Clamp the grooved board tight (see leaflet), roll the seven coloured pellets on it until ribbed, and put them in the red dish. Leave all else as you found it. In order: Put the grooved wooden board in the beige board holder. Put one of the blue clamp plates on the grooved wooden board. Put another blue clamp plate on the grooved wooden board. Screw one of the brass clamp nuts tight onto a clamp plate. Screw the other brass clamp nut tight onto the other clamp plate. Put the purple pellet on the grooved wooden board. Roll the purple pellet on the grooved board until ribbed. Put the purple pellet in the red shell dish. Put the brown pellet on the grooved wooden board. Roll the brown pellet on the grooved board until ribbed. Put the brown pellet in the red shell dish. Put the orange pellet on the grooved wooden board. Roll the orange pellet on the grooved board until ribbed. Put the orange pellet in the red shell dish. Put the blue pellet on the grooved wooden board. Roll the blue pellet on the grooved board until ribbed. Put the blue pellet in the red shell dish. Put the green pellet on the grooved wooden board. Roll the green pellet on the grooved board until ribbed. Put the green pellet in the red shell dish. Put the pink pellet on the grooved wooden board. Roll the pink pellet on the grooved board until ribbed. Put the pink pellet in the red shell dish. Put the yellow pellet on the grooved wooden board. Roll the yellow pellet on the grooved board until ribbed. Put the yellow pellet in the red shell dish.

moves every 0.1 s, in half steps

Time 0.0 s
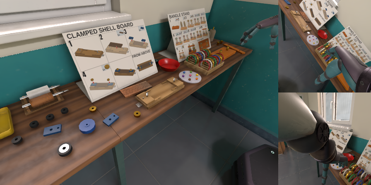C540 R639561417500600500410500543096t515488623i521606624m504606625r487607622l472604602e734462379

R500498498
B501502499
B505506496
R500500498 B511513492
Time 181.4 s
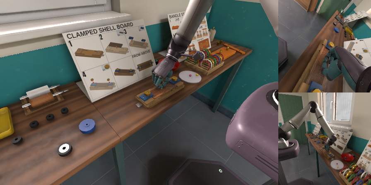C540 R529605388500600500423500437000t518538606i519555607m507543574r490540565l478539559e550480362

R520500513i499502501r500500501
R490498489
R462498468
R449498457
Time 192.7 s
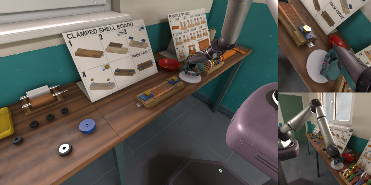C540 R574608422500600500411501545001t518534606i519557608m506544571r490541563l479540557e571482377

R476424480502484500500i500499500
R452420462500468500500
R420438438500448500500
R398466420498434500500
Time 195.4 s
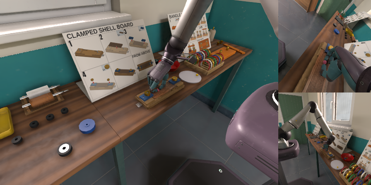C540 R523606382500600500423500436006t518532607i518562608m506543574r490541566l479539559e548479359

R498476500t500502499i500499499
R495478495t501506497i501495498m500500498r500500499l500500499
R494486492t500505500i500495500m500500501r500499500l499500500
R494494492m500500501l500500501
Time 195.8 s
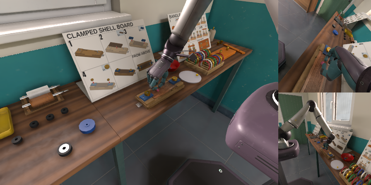C540 R522603382500600500423500436000t518536605i519559607m506543573r491541565l479539559e548477357

R495504495i500498501l500500501
R499514498
R507518504t500499499i500498499l500500499
R523512516t500504497i501493497m500500497r500501498l500500498
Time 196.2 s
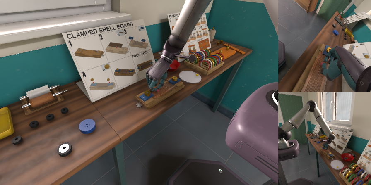C540 R521604382500600500423500436000t518537606i519557608m506543574r491540566l479539560e547478357

R538504530t500500499i500498499m500501500r500501500l500500499
R552500541t501504498i501496498m500500498r500501498l500500499
R557500544t500499501i500501501m500500502r500500501l500500501
R556500542t500499502i500503502
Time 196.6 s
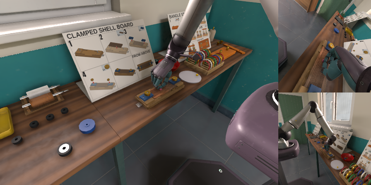C540 R528605387500600500423500436000t518539604i519553606m506543573r491541564l478539559e550480361

Ri499504503
R504500501
R474500478i499502501
R452498460
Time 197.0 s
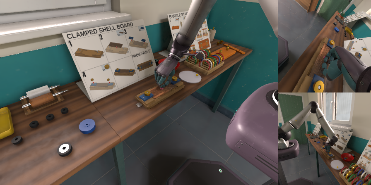C540 R530605389500600500423500436000t518538607i519557608m506543574r491540566l478539559e550480362

R447498455
R449498455
hold
R499500498
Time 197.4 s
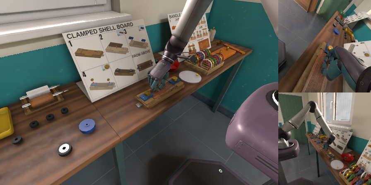C540 R522605382500600500423500436000t518538607i518557608m506543574r491540566l478539559e547479358

R530500521i500499500
R550500539
R557498544
R554498542
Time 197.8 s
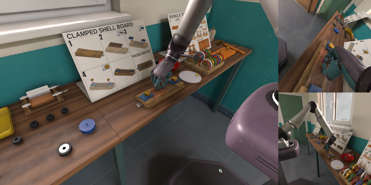C540 R528605387500600500423500436000t518538607i518557608m506543574r491540566l478539559e549480361

R540494532i500499500
R521484515i500499499
R490478489
R450482457
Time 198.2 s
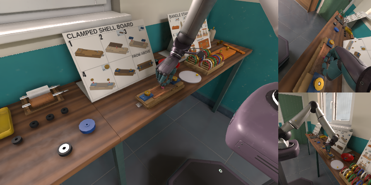C540 R532603391500600500423500436000t518538607i519556608m506543574r491540566l478539559e551479362

R437496446
R447514455
R483520484
R519516515
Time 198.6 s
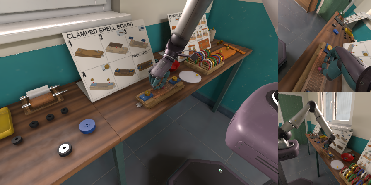C540 R524604384500600500423500436000t518538607i519556608m506543574r491540566l478539559e548479358

R545506535
R559500547
R546498533
R513500507
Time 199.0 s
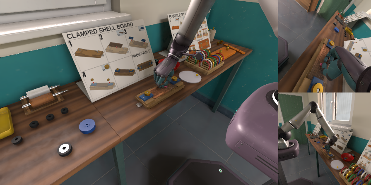C540 R531605390500600500423500436000t518538606i519556608m506543574r491540566l478539559e550480362

R480500481
R461500466
R464492469t499496500i499504500
R478482478t499495499
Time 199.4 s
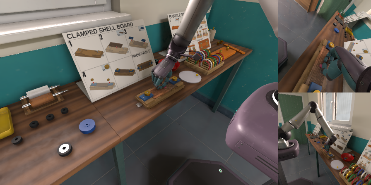C540 R527605386500600500423500436000t518537606i519556608m506543574r491540566l478539559e549480360

R499476504t499492500i499507500
R517478531t500495500
R525484543
hold
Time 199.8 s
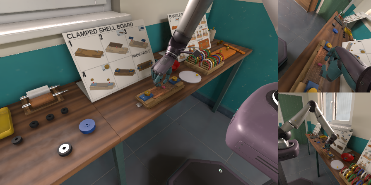C540 R528602389500600500423500436008t517530606i518563608m506543574r491540566l478539559e550478360

hold
R503498503
hold
hold
R507508487
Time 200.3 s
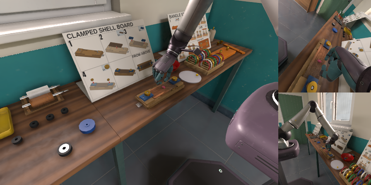C540 R529601391500600500423500436008t517530606i518563608m506543574r491540566l478539559e550479360

R511516478
R512526476
R508530483t500505500i500495500
R504524493
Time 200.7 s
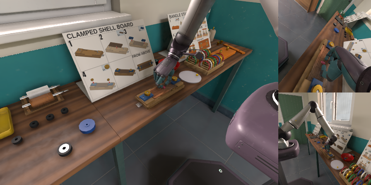C540 R530605388500600500423500436007t517531606i518563608m506543574r491540566l478539559e550480361

hold
Ri500498500
Rt500501500
Rt500498500i500499500
Ri500498499m500500498r499500499l501500499
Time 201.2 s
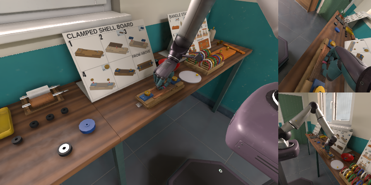C540 R530607388500600500423500436001t517535606i518559608m506543574r491540566l478539559e549481362

R502498499t500499499i500497499m500500497r499500498l501501498
R502496499
R502490499m500500498r500500498l500500498
R502482500i500499500l500500499
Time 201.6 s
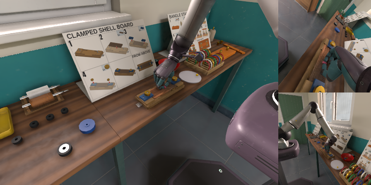C540 R530606388500600500423500436001t517534605i519556607m506543571r490540563l479540557e549480362

R503462505
R505446514500504500500t501501500
R515446549500512500500
R526460588500520500500
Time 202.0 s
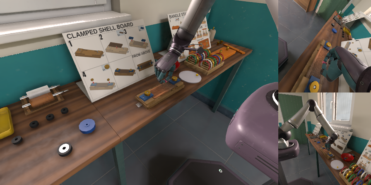C540 R531598392500600500421500439000t518535606i519556607m506543571r490540563l479540557e551477359

R536478626500528500500t500501500i500499500
R540490643500532500500e530540565
R543496650500534500500
R545498650502534500500
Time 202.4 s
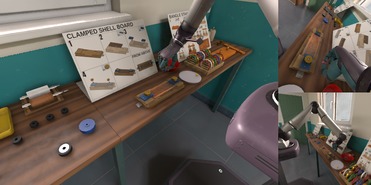C540 R537596415500600499411500454000t518535606i519556607m506543571r490540563l479540557e556482368

R543500648502534500500
R542502646502534500500
R539508639502534500500m500500501r500500501l500500501
R536516626502530500500
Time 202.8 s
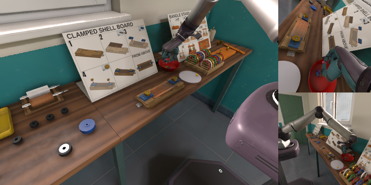C540 R543597439500600500404500472000t518535606i519556607m506543571r490540563l478540557e561492379

R529524602502524500500m500501502
R521528575502518500500r500500501
R513522542502512500500l501500501
Rm500500501
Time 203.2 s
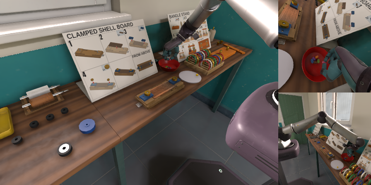C540 R547601452500600500402500481000t518535606i519556607m506544572r490540564l479540558e565503386

hold
hold
hold
R500512500
R502524499r500500501
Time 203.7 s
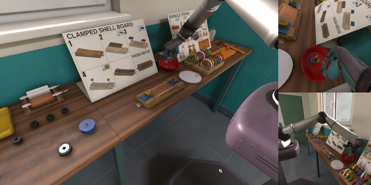C540 R547602452500600500402500482000t518535606i519556607m506543573r490540565l479540559e565503387

R502534499
R502534499
R500526498
R500518498t500499500
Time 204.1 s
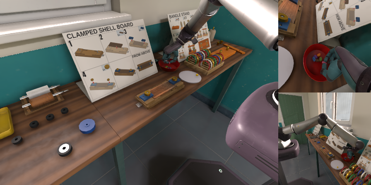C540 R547608452500600500402500482000t518535606i519556607m506543573r490540565l479540559e565507388

Rt500499501i500501501m500500501
Rt500498501i500504501l500500501
Rt500497500i499506500r500500501
Rt500497500m500500501
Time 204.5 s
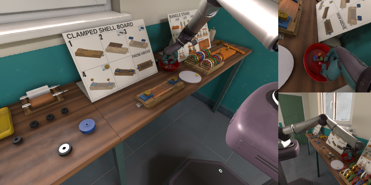C540 R547609452500600500402500482002t518534606i519559608m507543574r490540566l479539559e565508388

hold
R500494500
R500476498
R502452499
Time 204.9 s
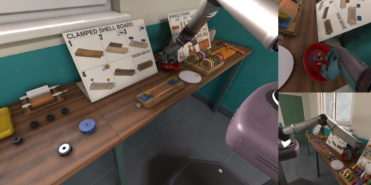C540 R547608452500600500402500482006t518532606i518562608m507543574r490540566l479540560e565507388

R511426490
R525412481t500499500i500501500
R555430458500502500500e519426474
R585458438i500502500
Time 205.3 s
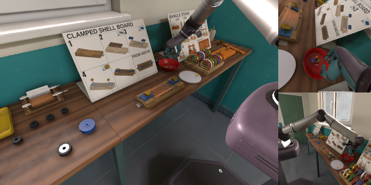C540 R550596450500600501402500482007t518531606i518562608m507543574r490540566l479540560e566497384

R607484421498504500500t500499500
R614498416t500499500i500502500
R612508418498504500500
R605518422t500499500
